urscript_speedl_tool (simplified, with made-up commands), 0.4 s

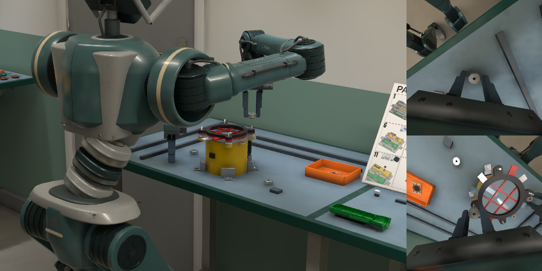R 145 486 1909, 0 100 1, -100 0 -5, 24. L -92 641 1970, -1 100 0, -5 0 100, 38. Base. Camera 659, 0 28 96, 100 -1 0

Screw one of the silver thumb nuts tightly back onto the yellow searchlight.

right: speedl(in_tool([0.001, 0.000, 0.043, 0.00, 0.00, 0.00]), a=5)
right: rq_move(255)
left: speedl(in_tool([0.000, 0.000, 0.001, 0.00, 0.00, 0.00]), a=5)
left: rq_move(168)
set_base([0.000, 0.000, 0.000])
